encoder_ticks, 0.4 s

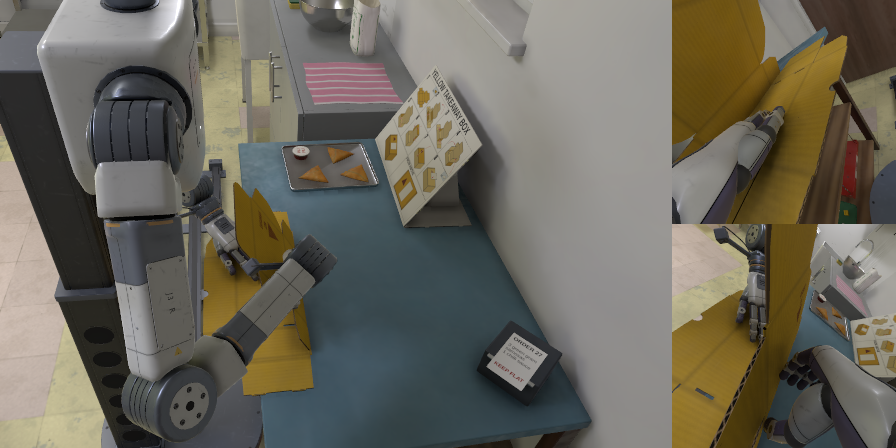R joints 1 37 -41 120 54 -67 -46, 291 -82 893, 0 0 -100, 0 100 0, 52, tips 15 13 124, 21 80 125, 4 80 125, -12 81 122, -27 83 109. L joints -36 37 -37 103 18 -1 -16, 169 110 761, 19 -20 -96, -62 74 -27, 30, tips 56 -104 74, 27 -143 97, 4 -154 101, -18 -144 98, -40 -123 85. Torso joints 864. Base. Camera 196 -828 1761, 17 73 -67, 99 -15 8
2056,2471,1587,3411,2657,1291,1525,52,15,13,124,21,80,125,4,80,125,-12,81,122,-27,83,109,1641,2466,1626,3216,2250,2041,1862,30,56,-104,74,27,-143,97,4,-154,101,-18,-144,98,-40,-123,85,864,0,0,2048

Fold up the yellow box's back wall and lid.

2059,2378,1534,3332,2577,1312,1523,52,15,13,124,21,81,125,4,81,125,-12,81,122,-27,83,109,1643,2444,1641,3216,2244,1954,1860,15,56,-104,74,28,-138,102,2,-134,119,-18,-137,105,-40,-123,85,863,0,0,2048
